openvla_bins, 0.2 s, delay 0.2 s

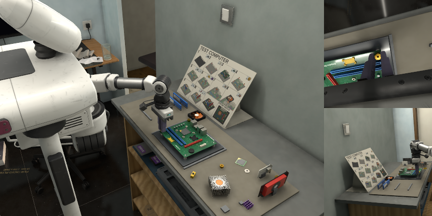R 0 91 1263, 0 83 55, -51 -47 72, 14. Base. Camera 827, 0 -84 -55

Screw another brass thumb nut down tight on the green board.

128 128 128 129 138 133 67 128 128 128
